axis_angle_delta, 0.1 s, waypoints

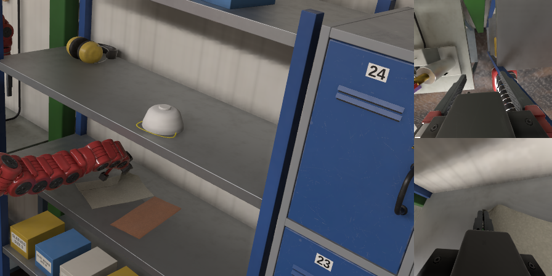R 823 -134 42, 63 43 -65, 11 -87 -48, 2. L 622 356 236, 0 0 -100, 0 -100 0, 80. Camera -446 -1409 1057, 73 53 -43, 63 -76 13

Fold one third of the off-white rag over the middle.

right position: -0.1 -1.2 -1.2; rotation: 0.73 0.13 -0.67 9.0; gripper: 1.2
left position: 0.0 0.1 0.0; rotation: 0.82 -0.45 -0.34 0.1
